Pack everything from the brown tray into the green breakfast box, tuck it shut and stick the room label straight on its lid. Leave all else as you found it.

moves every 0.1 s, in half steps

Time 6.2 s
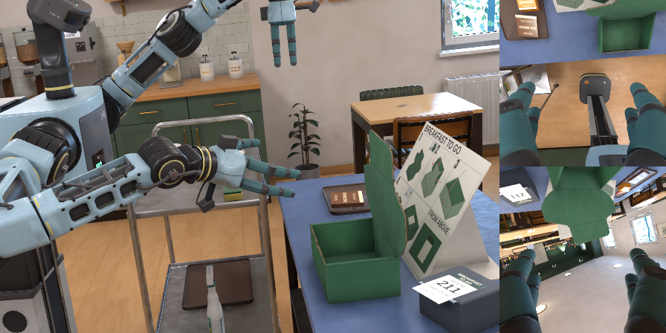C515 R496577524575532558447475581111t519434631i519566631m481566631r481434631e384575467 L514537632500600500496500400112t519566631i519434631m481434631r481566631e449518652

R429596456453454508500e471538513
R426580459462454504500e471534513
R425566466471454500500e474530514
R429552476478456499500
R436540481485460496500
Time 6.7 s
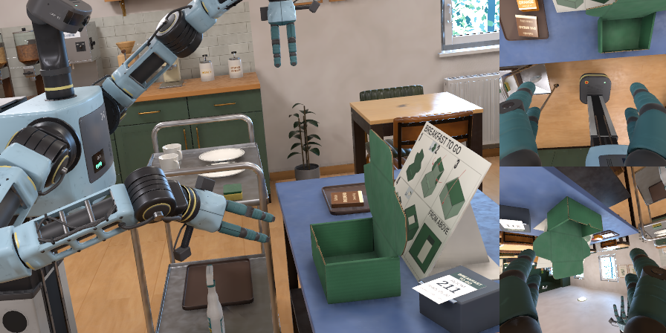C515 R479595516551551569422494562111t519434631i519566631m481566631r481434631e376585471 L514537632500600500496500400112t519566631i519434631m481434631r481566631e449518652

R445532486489466496500
R455524488493472494500
R468514493494480496500
R480508496497488497500
hold
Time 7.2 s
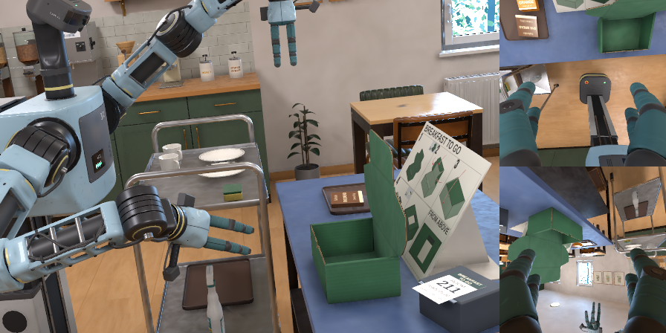C515 R469601514538553576411500545111t519434631i519566631m481566631r481434631e373589474 L514537632500600500496500400112t519566631i519434631m481434631r481566631e449518652

R496500500
hold
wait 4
R495498504
hold
hold
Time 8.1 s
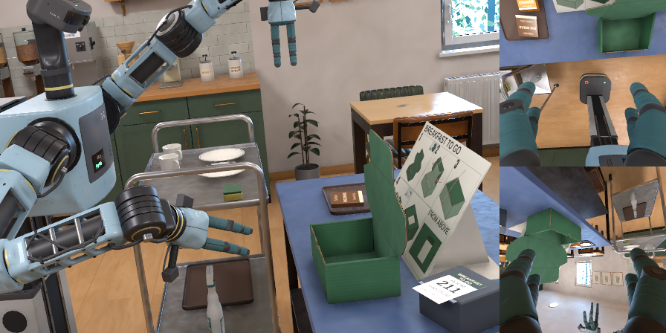C515 R469601514538553576410500545111t519434631i519566631m481566631r481434631e373589474 L514537632500600500496500400112t519566631i519434631m481434631r481566631e449518652

hold
R499498503 L486516531498502496500t500494500i500506500m500506500r500494500
L473532561499504494500t500488500i500512500m500512500r500488500
L461546587498506490500t500488500i500512500m500512500r500488500
L454552601496508491500t500493501i500511502m500511502r500489502
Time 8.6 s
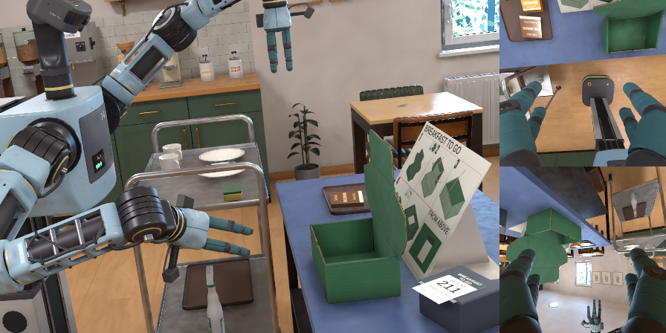C515 R469601514538553576410500544111t519434631i519566631m481566631r481434631e373589474 L511542640503600500494501400096t519555631i519444631m481444631r481556631e444515670

L454556605496508491500t500498500i500502500m500502500r500498500
L453560603496508491500t500492501i500512501m500512501r500488501
L455562602498508490500t500481500i500528499m500528499r500472499
L455560602498510490500t500498500i500503500m500503500r500497500e433550602
L454560605498510490500t500507498i500490498m500490498r500510498e432558591
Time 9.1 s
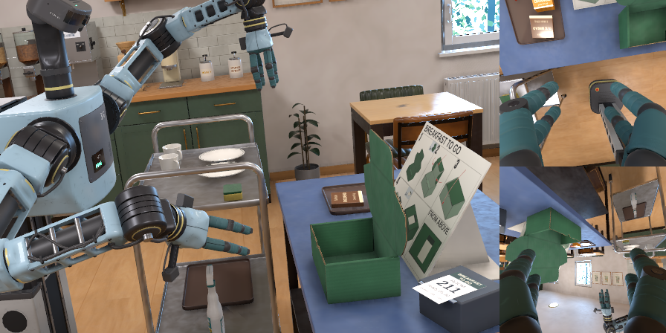C515 R469601514538553576410500544111t519434631i519566631m481566631r481434631e373589474 L501556663512599497487499401061t519541632i519464633m481464633r481536633e429523699

L454560605496508491500t500512499e435574583
L454562605496508491500e438590575
L457560606498508492500
L457560606500508491500
L456560604500508491500
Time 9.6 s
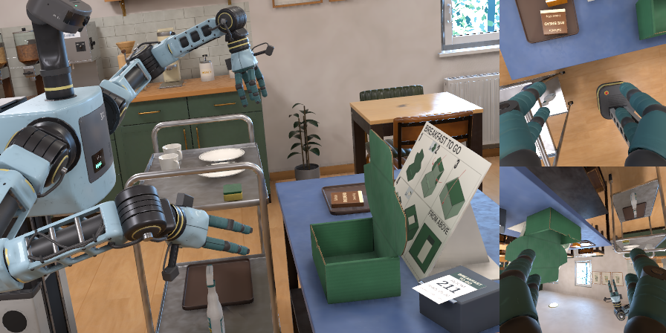C515 R469601514538553576410500544111t519434631i519566631m481566631r481434631e374589474 L492570687520598494480498402090t519553631i519447631m481447631r481553631e414543716

L454560605498508490500
L454560605498508490500
L455562607500508491500
L455562607500508491500
L455560607500506491500
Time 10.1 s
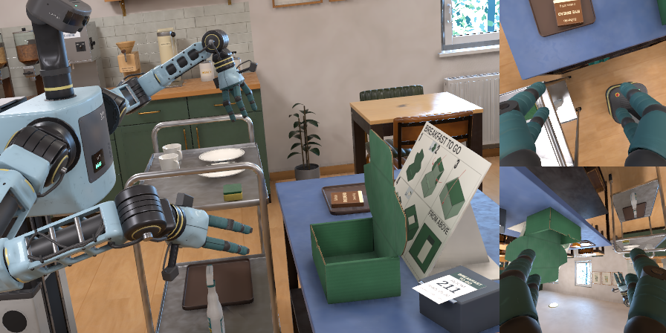C515 R469601514538553576410500545111t519434631i519566631m481566631r481434631e374589474 L482584711528595490473498404090t519553631i519447631m481447631r481553631e399566720

L455560607500506491500
L455562607500506491500
L455560607499508489500
L455560607499508489500e468536488
L455560607500508491500e477530489
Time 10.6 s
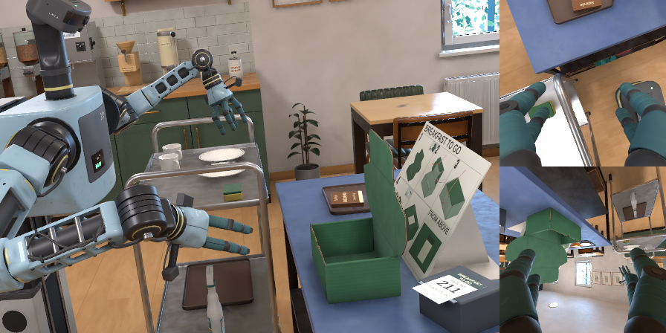C515 R469601514538553576410500544111t519434631i519566631m481566631r481434631e374589474 L473598735535592486467498406090t519553631i519447631m481447631r481553631e388578718

L455562607500508491500e485522492
L455562607500508491500e493514494
L460550589500506491500
L474528554
L489510523
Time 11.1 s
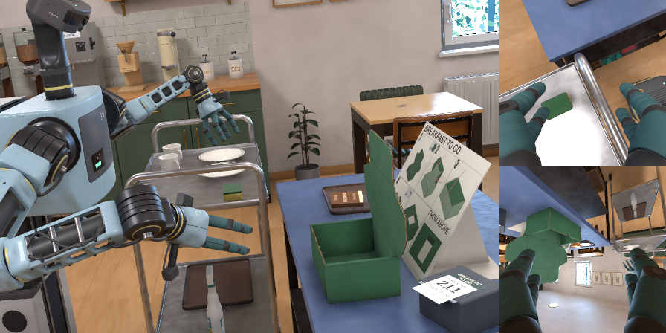C515 R469600515538553576410500545111t519434631i519566631m481566631r481434631e374589474 L464610755541590482461500408090t519553631i519447631m481447631r481553631e386582717

hold
hold
hold
hold
hold
L497496499
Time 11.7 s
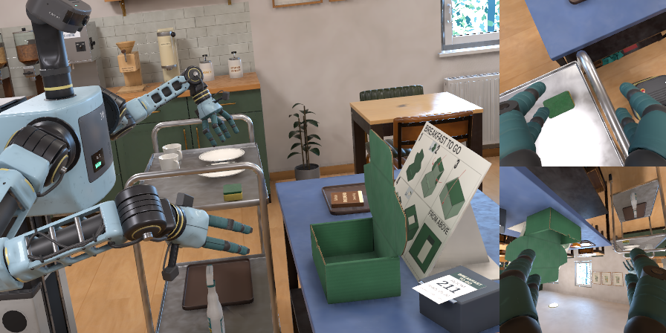C515 R469601514538553576410500545111t519434631i519566631m481566631r481434631e374589474 L464611756541590483462500408090t519553631i519447631m481447631r481553631e386581717

hold
hold
hold
hold
B501504494
B504512484
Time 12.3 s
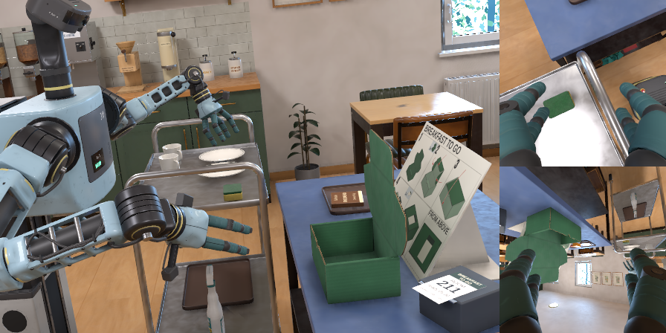C515 R468601514538553576411500545111t519434631i519566631m481566631r481434631e373589474 L465610756541590483461500408090t519553631i519447631m481447631r481553631e387581717

B507521471
B510529459
L503506507498500501500 B513536449
B515543440
B517548433
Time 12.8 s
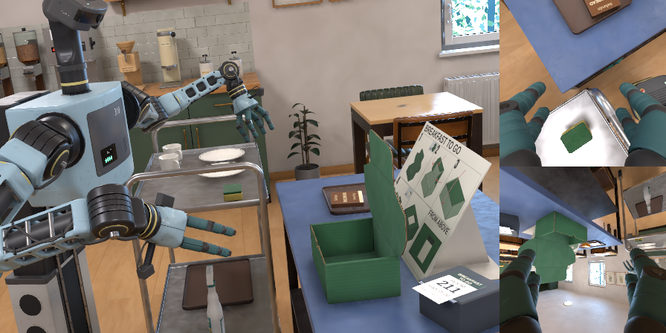C515 R461600516550553569419500559111t519434631i519566631m481566631r481434631e361589492 L498610755537590476446500416090t519553631i519447631m481447631r481553631e415581730

B519551427
B520553424
B520554424
B520553425
B519550428
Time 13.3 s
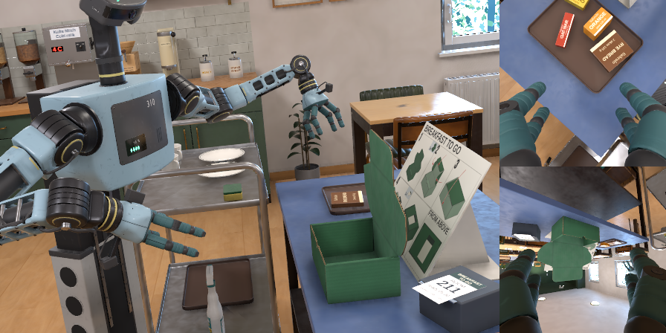C515 R450600523567553552439500579111t519434631i519566631m481566631r481434631e347589528 L552610742529590467425500434090t519553631i519447631m481447631r481553631e465581740

B518546434
B515541442
B512535451
B509528461
B507519473
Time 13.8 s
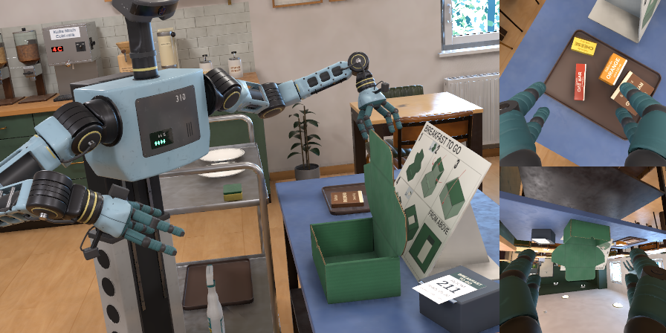C515 R444600528577553537457500590111t519434631i519566631m481566631r481434631e343589555 L589611722521590462413500451090t519553631i519447631m481447631r481553631e503581739

B503510486
hold
hold
hold
hold
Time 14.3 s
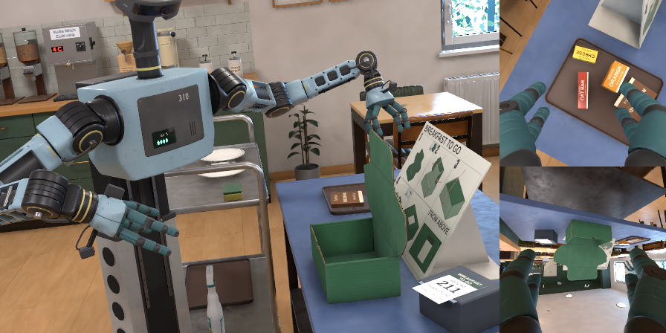C515 R442601529578553535459500591111t519434631i519566631m481566631r481434631e343589558 L592610719521590461412500453090t519553631i519447631m481447631r481553631e508581738

hold
hold
hold
hold
L501538488t500495500i500507500m500507500r500493500
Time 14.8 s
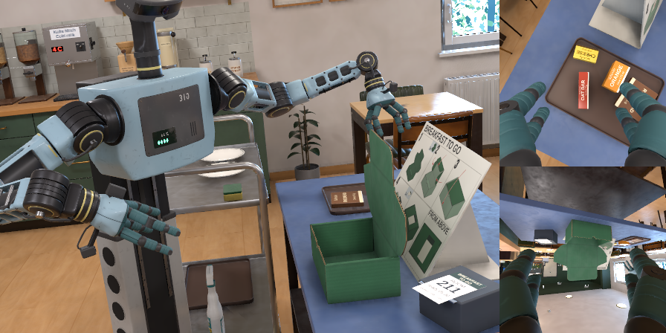C515 R443601529577553535459500591111t519434631i519566631m481566631r481434631e343589558 L593610719521590461412500453090t519553631i519447631m481447631r481553631e508581738

L507580477t500488500i500513500m500513500r500487500e494518496
L509608472i500513500m500513500r500487500e495524494
L509612472t500489500i500513500m500513500r500487500e500524491
L506610480t500499500i500502500m500502500r500498500e499524489
L502600486t500490499i500515499m500515499r500485499e499524489
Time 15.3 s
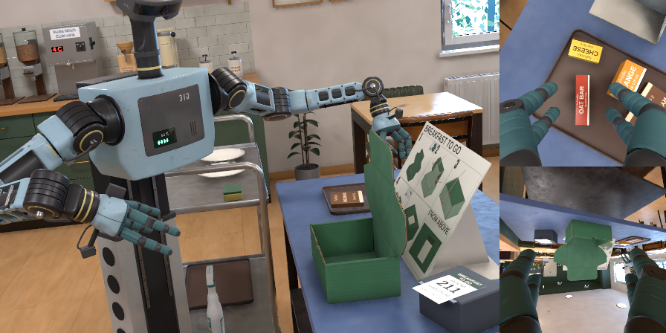C515 R443601529577553535459500591111t519434631i519566631m481566631r481434631e343589558 L595632713520590461412499453062t519540631i519462631m481462631r481538631e507585736

L499568494t500495500i500505500m500505500r500495500
Lt500495500
Lt500499500
hold
hold
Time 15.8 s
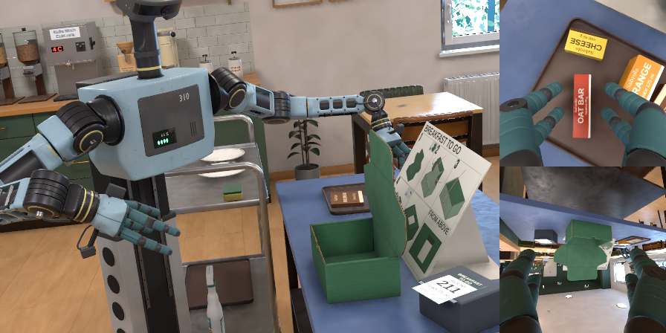C515 R443601529577553535459500591111t519434631i519566631m481566631r481434631e343589558 L595641713520590461412500453051t519534631i519467631m481467631r481533631e507587735

L499526498
L499552498
L499562498
L500552500e505520487
L498530501e502516490
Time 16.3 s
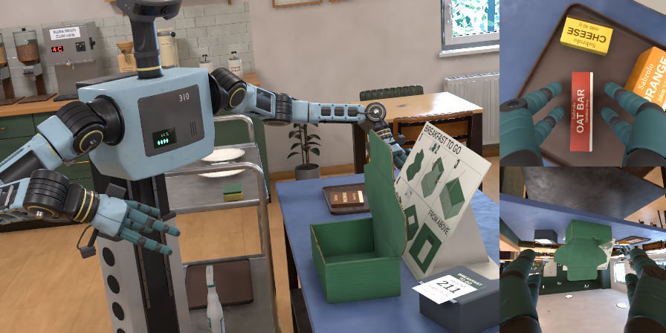C515 R443601529577553535459500591111t519434631i519566631m481566631r481434631e343589558 L595650712520590461412500453051t519534631i519467631m481467631r481533631e508589734

L498512501e501510493
hold
hold
hold
Lt500494500i500506500m500506500r500494500
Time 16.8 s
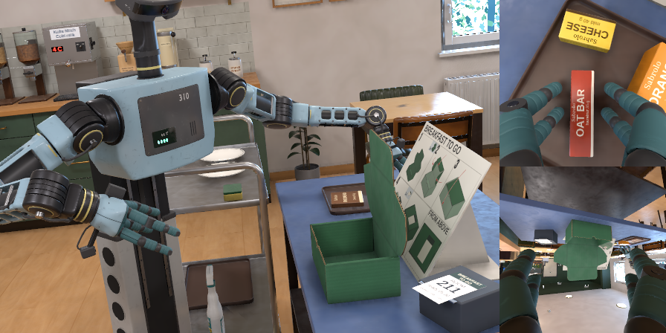C515 R443601529577553535459500591111t519434631i519566631m481566631r481434631e343589558 L595652712521590461412500453051t519534631i519467631m481467631r481533631e508591733

Lt500488500i500512500m500512500r500488500
Lt500488500i500512500m500512500r500488500
Lt500498500i500503500m500503500r500497500
Lt500494499i500510498m500510498r500490498
Lt500490497i500516495m500516495r500484495
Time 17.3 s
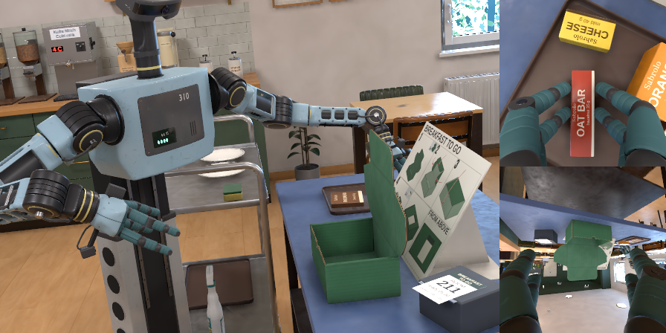C515 R443601529577553535459500591111t519434631i519566631m481566631r481434631e343589558 L595652712521590461412500453026t519522631i519480630m481478631r481522631e508591733

Lt500487496i500520493m500520493r500480493
Li500514495m500519493
Lt500505503i500491504m500502501r500498501
hold
Lt500507503
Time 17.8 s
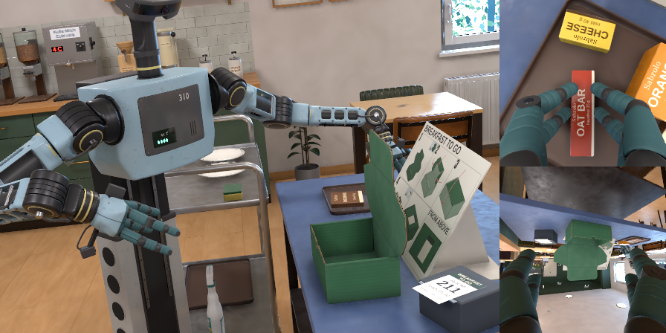C515 R443601529577553535459500591111t519434631i519566631m481566631r481434631e343589558 L595652712521590461412500453017t519518631i519485630m481477632r481523632e508591733

Lm500504500r500496500
Lm500505499
Lr500495499
L498492501i500499500m500506499
L497460499m500506498r500494498
L496426495m500507498
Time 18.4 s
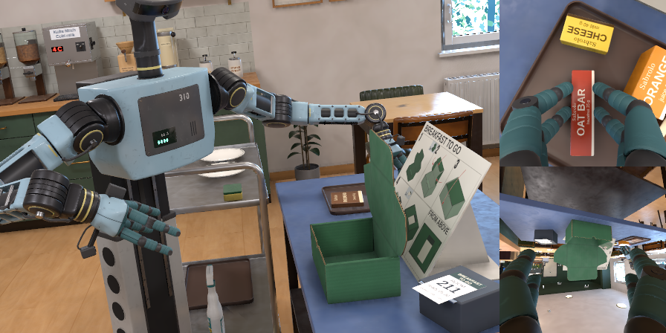C515 R443601529577553535459500591111t519434631i519566631m481566631r481434631e343589558 L595648712521590461412500453023t519520631i519481631m481478632r481522632e508590734

L485406476503496503500r500493498e483482521
L467410453505490506500m500507498r500493498e478490519
L448434425510480511500e474498516
L434460405511474515500m500508497r500492497e477500513
L427478395513472514500e486500509
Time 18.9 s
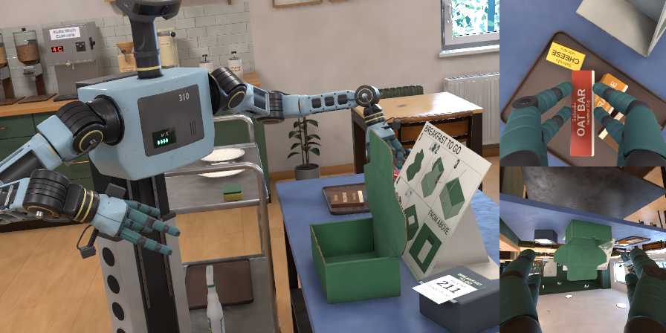C515 R443601529577553535459500591111t519434631i519566631m481566631r481434631e343589558 L586633698519593470419498442023t519520631i519480631m481478632r481522632e503588738

L425484391513472514500m500509497r500491497e500482509
L427484390510472513500e516456510
L425484389510470511500r500490497e531430510
L424486388509470509500m500510497e547420500
L424486388508472507500e559418486
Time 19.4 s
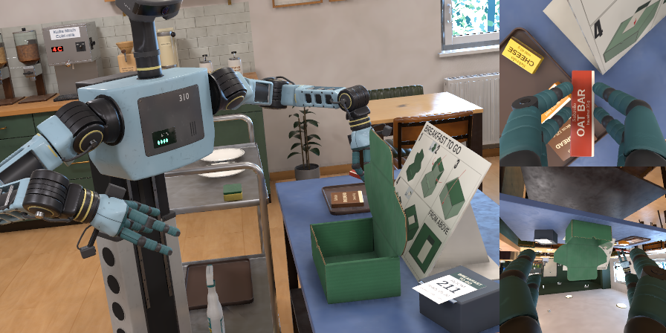C515 R443601529577553535459500591111t519434631i519566631m481566631r481434631e343589558 L569630674518597484435499424023t519520631i519480631m481478631r481522631e507577740

L424486388507472506500r500489497e570420470
L426486387506470504500m500511497e579426452
L425486385505470502500r500488497
L428486383504470500500
L431486384503470497500m500512497
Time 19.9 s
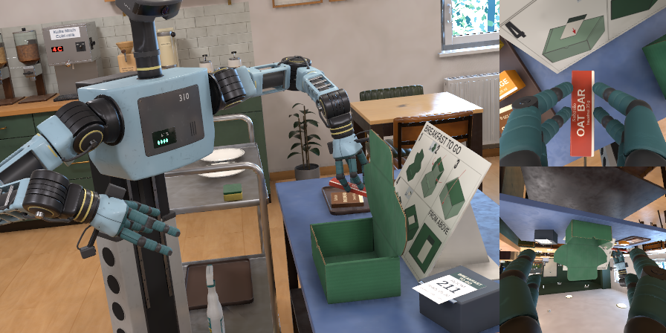C515 R443601529577553535459500591111t519434631i519566631m481566631r481434631e343589558 L553627648520598494454503411023t519520631i519480631m481478631r481522631e525561728

L434486385502470495500
L439486383500470491500r500487496
L443488381499470489500m500513496
L452490377498468486500
L460492375494468483500r500486496
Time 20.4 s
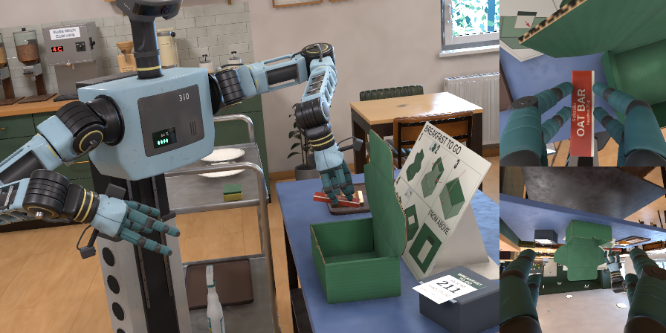C515 R443601529577553535459500591111t519434631i519566631m481566631r481434631e343589558 L541624621529596501478507403023t519520631i519480631m481478631r481522631e539551697

L472496372492468482500m500514496
L484500371489470481500
L502504371488470479500r500485496
L513506380486474480500m500515495r500485495e472510374
L513504419489482485500e477506418
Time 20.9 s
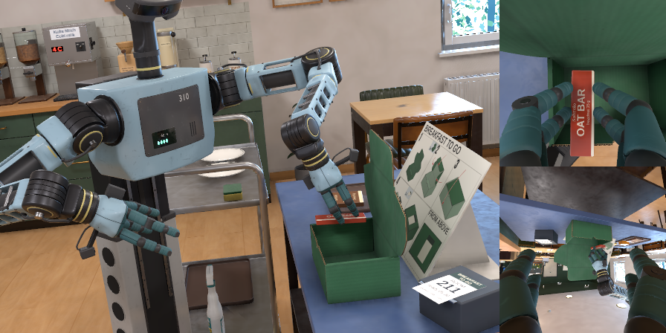C515 R443601529577553535459500591111t519434631i519566631m481566631r481434631e343589558 L540625592542591503502502400023t519520631i519480631m481478632r481521632e538550663

L509500463
Lm500516495r500484495
hold
hold
L501500502m500517494r500484494
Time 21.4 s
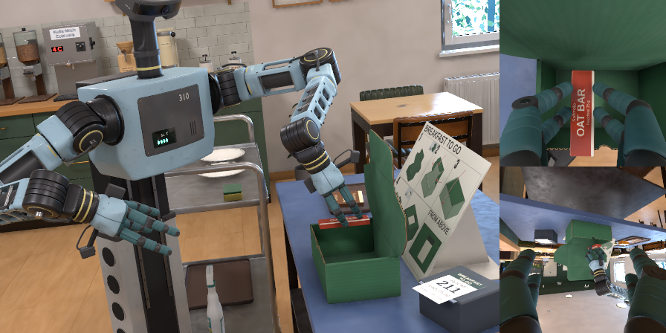C515 R443601529577553535459500591111t519434631i519566631m481566631r481434631e343589558 L541625590544590502504500400023t519520631i519480631m481478632r481521632e537550659

Lr500483494
L501500502
L502500504m500518494
hold
L502500504
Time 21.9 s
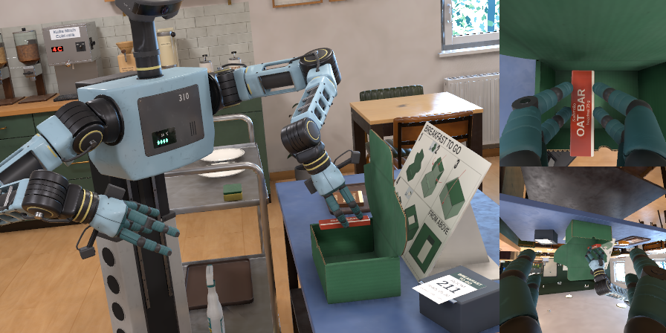C515 R443601529577553535459500591111t519434631i519566631m481566631r481434631e343589558 L541625590544590501504500400023t519520631i519480631m481478631r481521631e537551659

Lm500519494r500482494
hold
Lm500519493r500482493
L502516504t500502500i500498500m500517494r500484494
L506546504
L508572503t500502500i500498500m500517493
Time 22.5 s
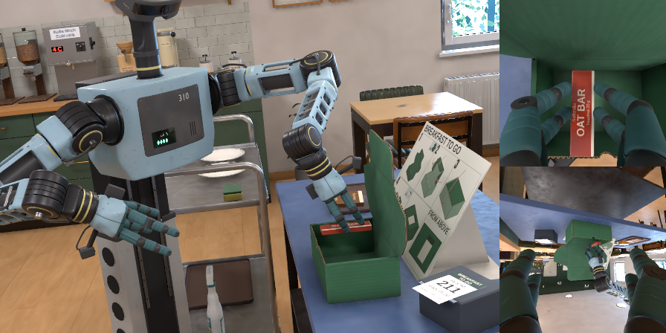C515 R442601529577553535459500591111t519434631i519566631m481566631r481434631e343589558 L542630590544590502504500400026t519521631i519479631m481479632r481521631e537552658

L511584504
L511586504r500485494
L510584502m500516494
L508574503
L506558504m500515494r500484494
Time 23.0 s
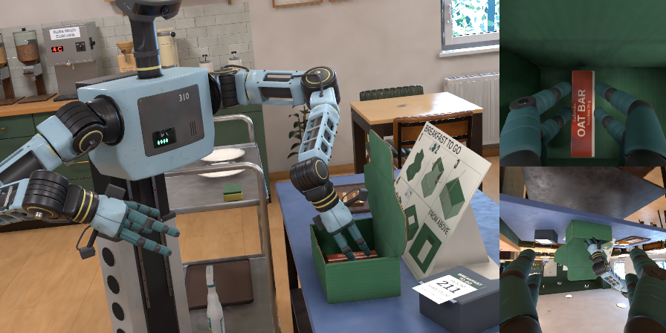C515 R443601529577553535459500591111t519434631i519566631m481566631r481434631e343589558 L544649590544590502504500400028t519522631i519478631m481479631r481522631e536562655

L503538503
hold
hold
Lm500515495
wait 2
Lr500485495
Lt500506500i500494500m500509497r500491496
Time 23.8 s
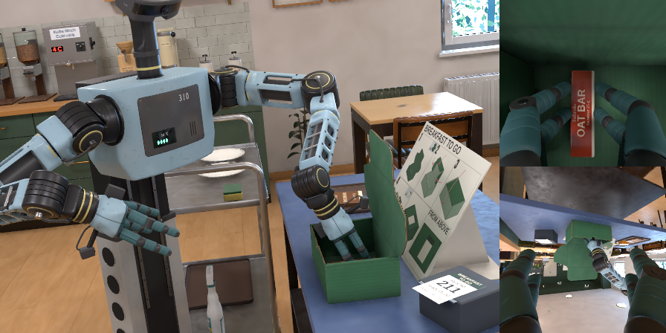C515 R443601529577553535459500591111t519434631i519566631m481566631r481434631e343589558 L545653590544590501504500400028t519522631i519478631m481479631r481522631e535565654

Lt500512500i500488500m500501498r500499498
Lm500498498r500501498
Lm500496499r500503499
Lm500495500r500504500
Lm500493501r500506501
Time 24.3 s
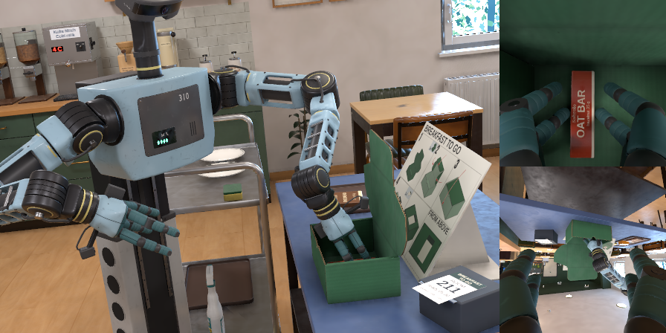C515 R443601529577553535459500591111t519434631i519566631m481566631r481434631e343589558 L545653590544590501504500400051t519534631i519467631m481474629r481525629e535565654

Lm500492502r500508502
Lm500493502r500507502
Lm500495501r500505501
Lr500504500
L499490503m500497500
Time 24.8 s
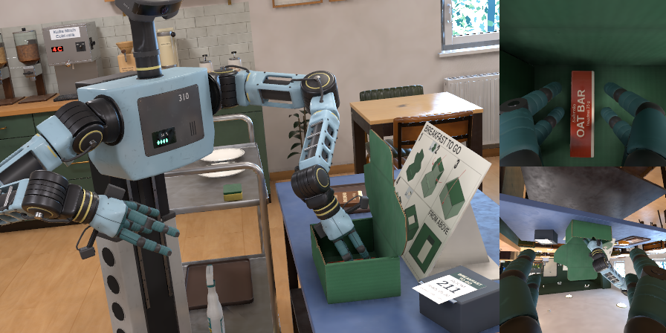C515 R442601529577553535459500591111t519434631i519566631m481566631r481434631e343589558 L544653590544590502504500400051t519534631i519467631m481467631r481533631e535565654

L495454503m500497500
Re501500497 L490414502m500499500e508450512
L486386504
L483380510501498502500
L479402541501490506500r500499500
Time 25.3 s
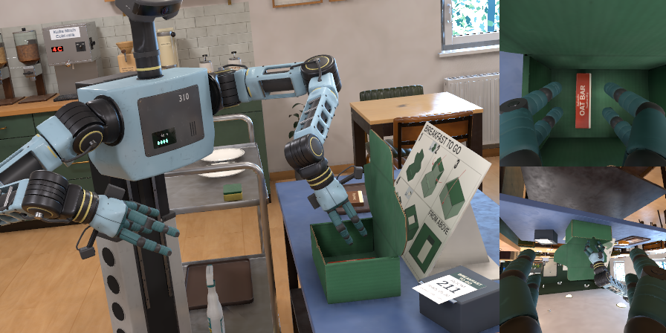C515 R442601529578553535459500591111t519434631i519566631m481566631r481434631e343589558 L542632591544590501504499400051t519534631i519466631m481465631r481535631e537555658

L474432576500482509500
L472464606497476512500
L470482620498472514500
L469490624499468516500
L474494624499468516500e504500604
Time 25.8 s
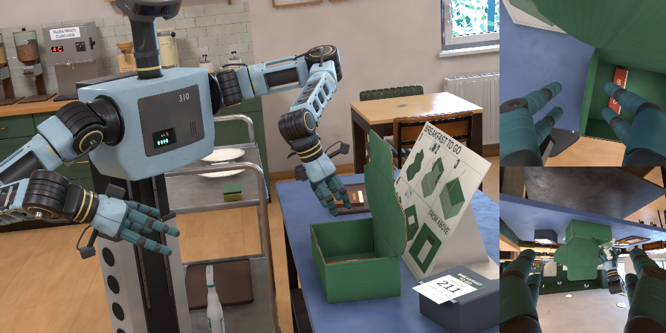C515 R443601529577553535459500591111t519434631i519566631m481566631r481434631e343589558 L535625614534594506524498403051t519534631i519466631m481465631r481534631e541551678

L483496625500464515500
L495500623501460513500
L509502619502458510500
L523504611504456505500
L535506603505456502500
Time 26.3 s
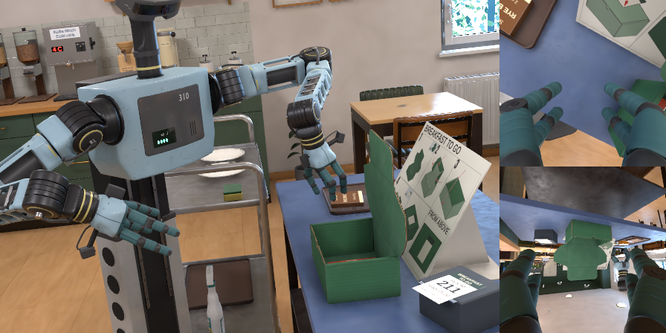C515 R443601529577553535459500591111t519434631i519566631m481566631r481434631e343589558 L536626641523596515552500415051t519534631i519466631m481465631r481534631e538554703

L544510594506456499500
L553510586508456498500
L557510580509456496500
L559510576509456496500
L561512575508456494500
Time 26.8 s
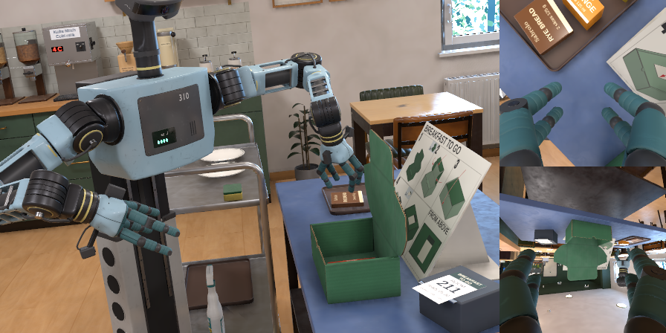C515 R443601529577553535459500591111t519434631i519566631m481566631r481434631e343589558 L548628659517595527578503437051t519534631i519466631m481465631r481534631e532558718

L563512574508456494500
L563512574508456494500
L563510574508458494500
L563510574508458494500
L563510574508458494500
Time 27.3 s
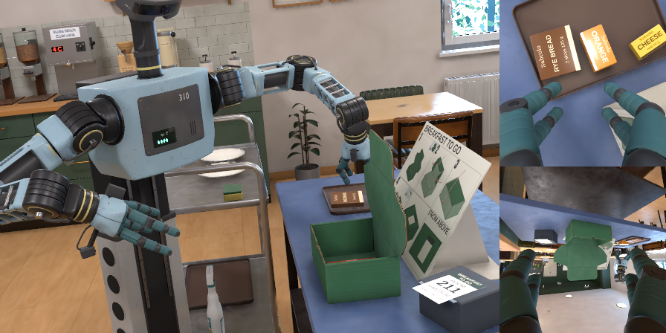C515 R443601529577553535459500591111t519434631i519566631m481566631r481434631e343589558 L563631676510592537594503467051t519534631i519466631m481465631r481534631e528560724

L563512574508456494500
L563512574506456495500
L560518573506458495500
L552538564506464495500
L541556550506472495500
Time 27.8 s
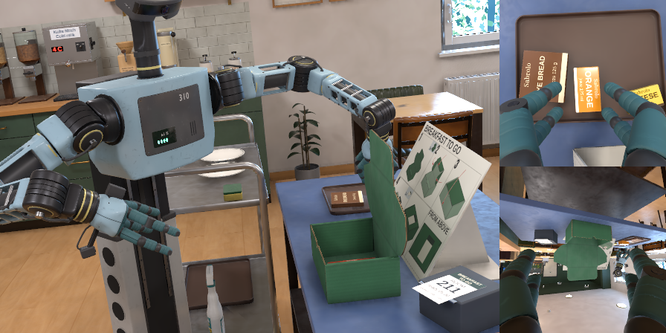C515 R443601529577553535459500591111t519434631i519566631m481566631r481434631e343589558 L576636692499590543600502499051t519534631i519466631m481465631r481534631e528561723

L525548530505484496500
hold
hold
hold
hold
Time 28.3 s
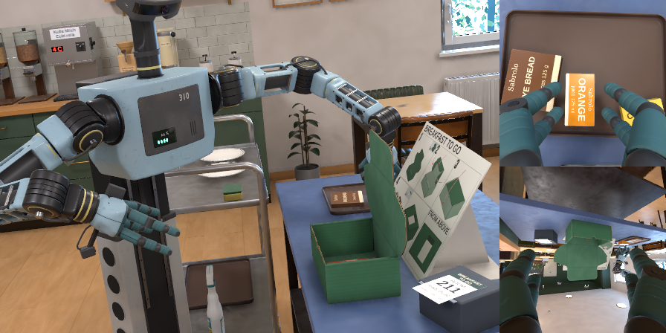C515 R443601529577553535459500591111t519434631i519566631m481566631r481434631e343589558 L578641694498590544600500503051t519534631i519466631m481465631r481534631e530562721

hold
L498500501
L497498499
hold
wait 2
L498526501t500506500i500494500m500495500r500506500
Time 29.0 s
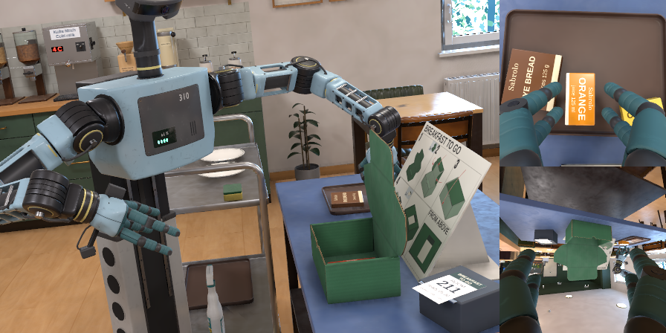C515 R443601529577553535459500591111t519434631i519566631m481566631r481434631e343589558 L578641694499590544600500503051t519534631i519466631m481465631r481534631e530562721

L498550501
L498558501i500494500m500495500
L498550501
L498530501t500501500
hold
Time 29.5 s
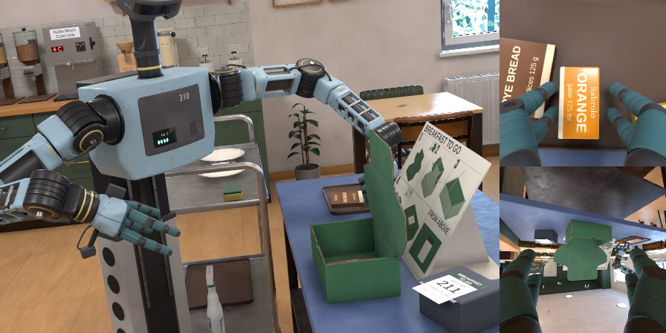C515 R443601529577553535459500591111t519434631i519566631m481566631r481434631e343589558 L578652694498590544600500503063t519540631i519460631m481460631r481539631e532564717

hold
hold
hold
Lt500494500i500506500m500506500r500494500
Lt500488500i500512500m500512500r500488500
Lr500489500
